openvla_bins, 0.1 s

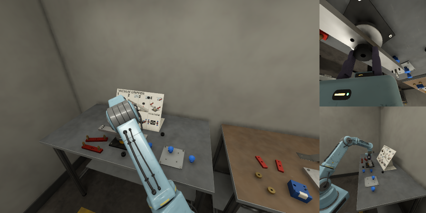R -242 149 847, 0 87 50, 75 -33 57, 40. Base. Camera 664, 0 -87 -50

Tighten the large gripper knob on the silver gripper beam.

128 128 127 130 133 130 108 128 128 128
